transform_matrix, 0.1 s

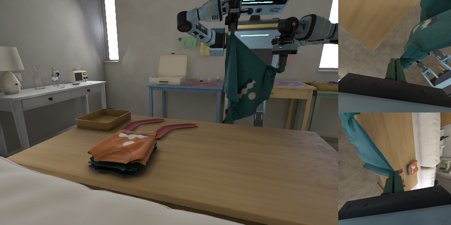R 428 -138 481, 59 0 -81, 81 0 59, 2. L 436 119 301, -1 1 -100, -85 -53 0, 2. Base. Camera 1579 -133 354, -92 -29 -27, -30 95 0
right matrix: 0.006 0.810 0.587 0.428 1.000 -0.004 -0.004 -0.138 0.000 0.587 -0.810 0.481; gripper: 0.002
left matrix: 0.532 -0.846 -0.005 0.436 -0.846 -0.532 0.005 0.119 -0.007 0.001 -1.000 0.301; gripper: 0.002
base: 0.000 0.000 0.000

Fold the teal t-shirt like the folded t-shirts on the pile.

right matrix: 0.010 0.841 0.541 0.429 1.000 -0.008 -0.006 -0.152 0.000 0.541 -0.841 0.465; gripper: 0.003
left matrix: 0.532 -0.847 -0.006 0.436 -0.847 -0.532 0.006 0.124 -0.008 0.002 -1.000 0.313
